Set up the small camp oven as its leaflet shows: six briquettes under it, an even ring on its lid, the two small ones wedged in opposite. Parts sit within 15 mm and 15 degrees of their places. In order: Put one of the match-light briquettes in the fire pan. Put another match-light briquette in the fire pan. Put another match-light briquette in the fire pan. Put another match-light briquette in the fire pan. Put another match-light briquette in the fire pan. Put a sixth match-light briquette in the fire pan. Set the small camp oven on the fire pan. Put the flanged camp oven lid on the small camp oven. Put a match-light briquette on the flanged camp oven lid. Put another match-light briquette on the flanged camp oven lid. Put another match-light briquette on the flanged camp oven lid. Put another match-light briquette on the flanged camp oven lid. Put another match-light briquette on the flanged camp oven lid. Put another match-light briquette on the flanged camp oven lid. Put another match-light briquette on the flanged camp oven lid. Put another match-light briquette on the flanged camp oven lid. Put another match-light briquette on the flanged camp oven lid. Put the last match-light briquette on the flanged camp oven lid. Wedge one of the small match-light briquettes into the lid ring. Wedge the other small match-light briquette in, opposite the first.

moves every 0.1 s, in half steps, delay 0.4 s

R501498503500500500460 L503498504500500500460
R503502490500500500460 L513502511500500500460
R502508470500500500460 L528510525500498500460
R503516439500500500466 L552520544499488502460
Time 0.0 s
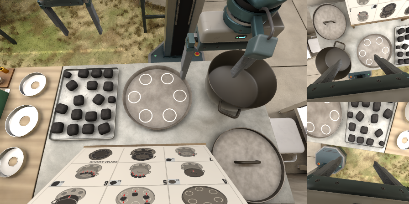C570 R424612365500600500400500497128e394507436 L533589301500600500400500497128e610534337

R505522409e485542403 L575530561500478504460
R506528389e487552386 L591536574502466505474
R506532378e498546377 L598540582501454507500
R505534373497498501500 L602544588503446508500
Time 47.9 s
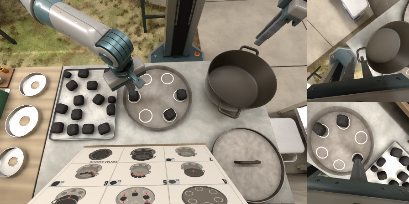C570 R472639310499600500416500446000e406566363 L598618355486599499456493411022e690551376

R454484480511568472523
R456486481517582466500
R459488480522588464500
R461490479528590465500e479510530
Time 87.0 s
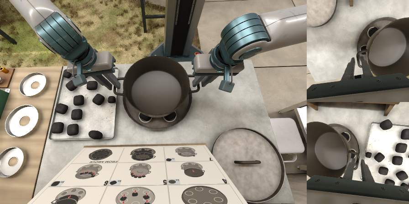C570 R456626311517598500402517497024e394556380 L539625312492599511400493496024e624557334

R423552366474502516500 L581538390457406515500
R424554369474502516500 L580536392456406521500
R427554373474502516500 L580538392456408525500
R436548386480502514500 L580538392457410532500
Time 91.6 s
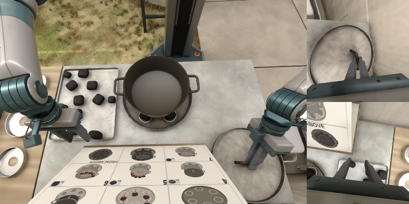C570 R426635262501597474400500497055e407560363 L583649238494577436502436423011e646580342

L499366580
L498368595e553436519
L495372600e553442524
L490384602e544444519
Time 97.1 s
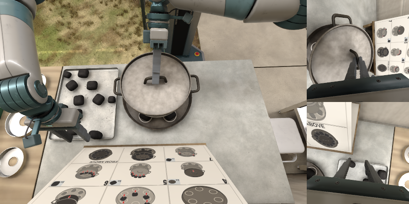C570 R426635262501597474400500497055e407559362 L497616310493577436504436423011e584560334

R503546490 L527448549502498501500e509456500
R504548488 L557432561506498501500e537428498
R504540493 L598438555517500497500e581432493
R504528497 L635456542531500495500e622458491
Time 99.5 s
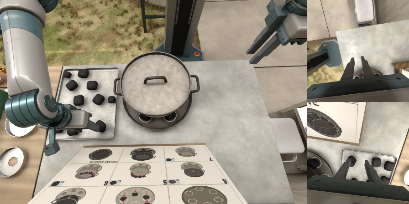C570 R431640272500600500400500497055e415561355 L577603325500600500502500400027e658550347

hold
hold
hold
hold
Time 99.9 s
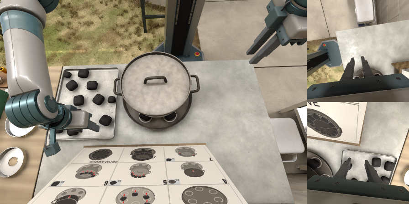C570 R431640272500600500400500497055e415561355 L577603325500600500502500400027e658550347

hold
hold
hold
hold
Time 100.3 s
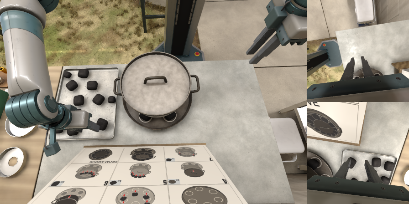C570 R431640272500600500400500497055e415561355 L577603325500600500502500400027e657550347

hold
hold
hold
hold
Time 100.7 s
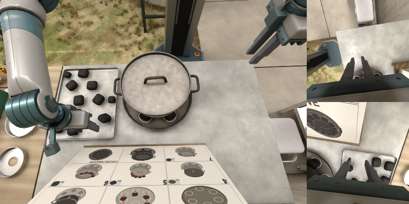C570 R431640272500600500400500497055e415561355 L577603325500600500502500400027e657550347

hold
hold
hold
hold
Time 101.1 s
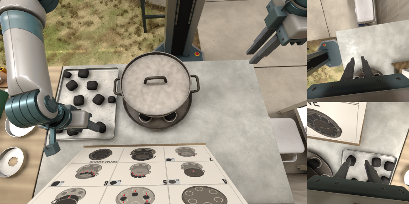C570 R431640272500600500400500497055e415561355 L577603325500600500502500400027e657550347

hold
hold
hold
hold
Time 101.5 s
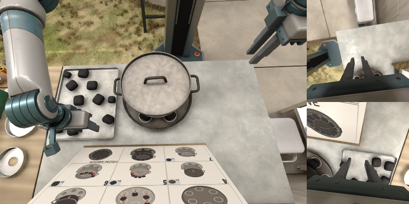C570 R431640272500600500400500497055e415561355 L577603325500600500502500400027e657550347

hold
hold
hold
hold
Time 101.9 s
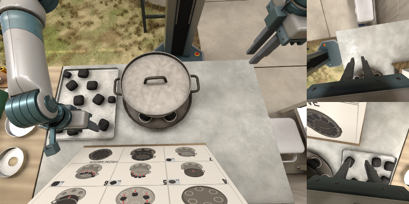C570 R431640272500600500400500497055e415561355 L577603325500600500502500400027e657550347

hold
hold
hold
hold
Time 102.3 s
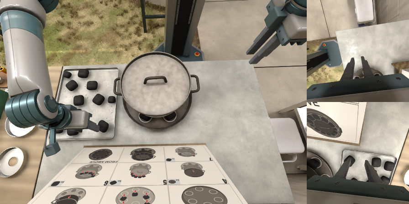C570 R431640272500600500400500497055e415561355 L577603325500600500502500400027e657550347

hold
hold
hold
hold
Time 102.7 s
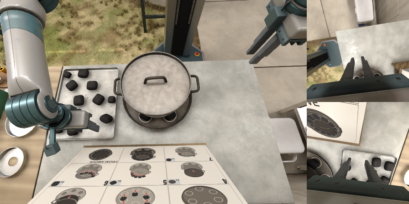C570 R431640272500600500400500497055e415561355 L577603325500600500502500400027e657550347

hold
hold
hold
hold
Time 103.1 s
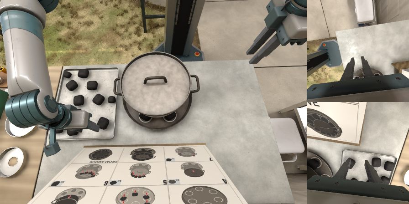C570 R431640272500600500400500497055e415561355 L577603325500600500502500400027e657550347

hold
hold
hold
hold
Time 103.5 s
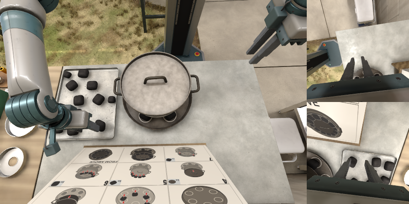C570 R431640272500600500400500497055e415561355 L577603325500600500502500400027e657550347

hold
hold
hold
hold
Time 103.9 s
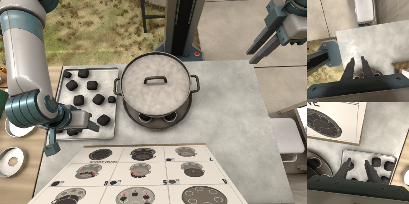C570 R431640272500600500400500497055e415561355 L577603325500600500502500400027e657550347

hold
hold
hold
hold
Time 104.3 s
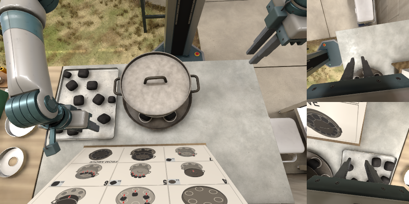C570 R431640272500600500400500497055e415561355 L577603325500600500502500400027e657550347

hold
hold
hold
hold
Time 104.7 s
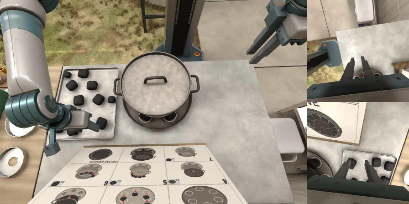C570 R431640272500600500400500497055e415561355 L577603325500600500502500400027e657550347

hold
hold
hold
hold
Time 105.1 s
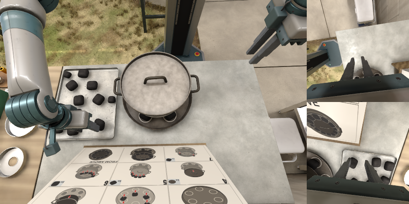C570 R431640272500600500400500497055e415561355 L577603325500600500502500400027e657550347

hold
hold
hold
hold
